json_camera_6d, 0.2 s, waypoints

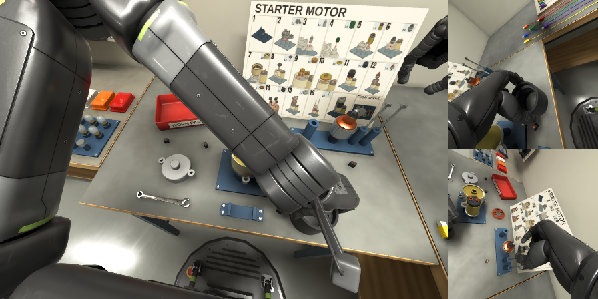R 342 -118 310, 2 55 84, -72 -58 40, 14, tips 15 27 124, 15 68 125, 7 44 74, -10 40 66, -21 39 60. L 193 127 370, 3 54 84, -98 18 -8, 74, tips 15 -2 125, 24 -91 126, 6 -91 125, -10 -40 64, -21 -39 57. Base. Camera 1267, -3 -54 -84
{"right": {"position": [0.342, -0.118, 0.310], "rotation": [-0.698, 0.610, -0.376, -0.716, -0.575, 0.395], "gripper": 0.014, "thumb": [0.015, 0.027, 0.124], "index": [0.015, 0.068, 0.125], "middle": [0.007, 0.044, 0.074], "ring": [-0.010, 0.040, 0.066], "little": [-0.021, 0.039, 0.060]}, "left": {"position": [0.193, 0.127, 0.370], "rotation": [0.195, 0.819, -0.540, -0.980, 0.181, -0.080], "gripper": 0.074, "thumb": [0.015, -0.002, 0.125], "index": [0.024, -0.091, 0.126], "middle": [0.006, -0.091, 0.125], "ring": [-0.010, -0.040, 0.064], "little": [-0.021, -0.039, 0.057]}, "base": [0.000, 0.000, 0.000]}

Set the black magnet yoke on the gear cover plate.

{"right": {"position": [0.342, -0.118, 0.310], "rotation": [-0.697, 0.611, -0.375, -0.716, -0.575, 0.395], "gripper": 0.014, "thumb": [0.015, 0.026, 0.124], "index": [0.014, 0.067, 0.126], "middle": [0.006, 0.044, 0.074], "ring": [-0.010, 0.040, 0.066], "little": [-0.021, 0.039, 0.060]}, "left": {"position": [0.193, 0.127, 0.370], "rotation": [0.196, 0.819, -0.539, -0.980, 0.181, -0.081], "gripper": 0.058, "thumb": [0.017, -0.031, 0.123], "index": [0.023, -0.076, 0.126], "middle": [0.006, -0.076, 0.124], "ring": [-0.010, -0.040, 0.060], "little": [-0.021, -0.040, 0.054]}, "base": [0.000, 0.000, 0.000]}
